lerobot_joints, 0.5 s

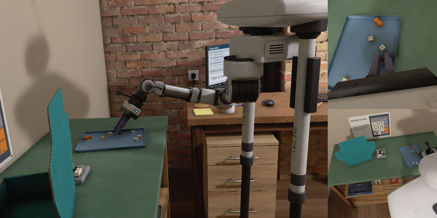R joints 112 69 -81 115 -101 67 -8, 635 -354 28, 64 7 -76, 11 -99 -1, 14. Torso joints 601. Base. Camera 832 965 475, -29 -92 -27, -95 31 -5
{"j1.pos": 112.2, "j2.pos": 68.6, "j3.pos": -80.9, "j4.pos": 114.5, "j5.pos": -100.6, "j6.pos": 66.6, "j7.pos": -8.1, "grip.pos": 13, "t1.pos": 601.2, "forward.pos": 0.0, "left.pos": 0.0, "turn_left.pos": 0.0}

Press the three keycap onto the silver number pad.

{"j1.pos": 111.0, "j2.pos": 70.9, "j3.pos": -78.5, "j4.pos": 115.5, "j5.pos": -99.3, "j6.pos": 68.0, "j7.pos": -5.1, "grip.pos": 0, "t1.pos": 601.2, "forward.pos": -0.2, "left.pos": -0.1, "turn_left.pos": 0.0}
